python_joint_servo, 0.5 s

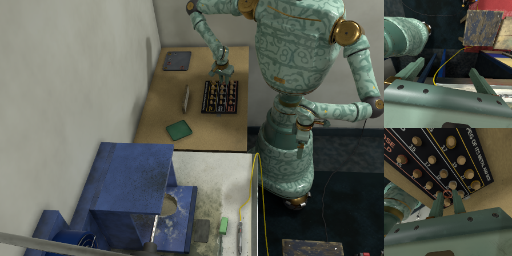R joints 53 79 -100 140 -153 84 36, 177 -313 70, -14 -3 -99, 15 -99 1, 22. L joints 38 43 -40 110 106 -134 26, 414 263 139, 0 1 -100, 93 37 0, 110. Torso joints 430. Base. Camera 1426 642 1358, -49 -49 -72, -63 77 -10
right.servo_j([0.923, 1.381, -1.744, 2.436, -2.663, 1.465, 0.625])
right.gripper.move(0.022)
left.servo_j([0.666, 0.754, -0.704, 1.912, 1.845, -2.344, 0.450])
left.gripper.move(0.110)
torso.move(0.430)
base.move(0.000, 0.000, 0.000)

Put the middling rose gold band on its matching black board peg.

right.servo_j([0.932, 1.173, -1.781, 2.409, -2.742, 1.557, 0.763])
right.gripper.move(0.000)
left.servo_j([0.665, 0.754, -0.703, 1.911, 1.845, -2.343, 0.449])
